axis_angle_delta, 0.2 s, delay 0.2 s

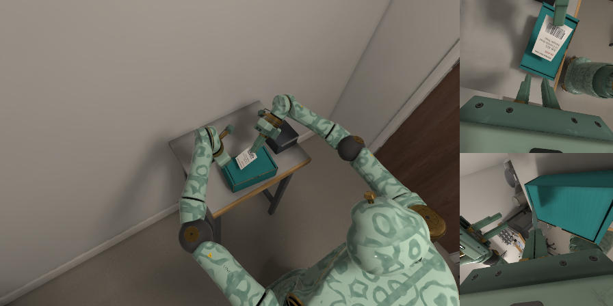R 625 -53 169, -23 74 -63, -10 -66 -74, 0. L 637 79 185, 2 -34 -94, -100 -4 -1, 22. Base. Camera 192 360 1076, 44 -30 -85, -53 -85 3

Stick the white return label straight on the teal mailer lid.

right position: 0.1 0.3 -1.3; rotation: -0.07 -0.13 0.99 1.6; gripper: 0.0
left position: 0.0 -0.1 0.0
base: 0.0 0.0 0.0
